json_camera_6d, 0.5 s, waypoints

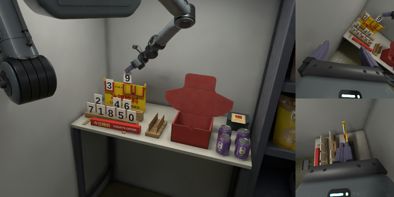R -130 -179 1513, -73 48 48, 34 -36 87, 4. L -467 -108 960, -2 29 96, 99 -12 6, 94. Base. Camera 711, 4 -92 -39
{"right": {"position": [-0.130, -0.179, 1.513], "rotation": [-0.590, -0.801, -0.102, 0.338, -0.360, 0.870], "gripper": 0.004}, "left": {"position": [-0.467, -0.108, 0.960], "rotation": [-0.136, -0.950, 0.283, 0.990, -0.125, 0.058], "gripper": 0.094}, "base": [0.000, 0.000, 0.000]}

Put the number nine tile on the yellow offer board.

{"right": {"position": [-0.132, -0.169, 1.516], "rotation": [-0.590, -0.801, -0.102, 0.338, -0.359, 0.870], "gripper": 0.000}, "left": {"position": [-0.467, -0.108, 0.960], "rotation": [-0.136, -0.949, 0.283, 0.991, -0.125, 0.058], "gripper": 0.094}, "base": [0.000, 0.000, 0.000]}
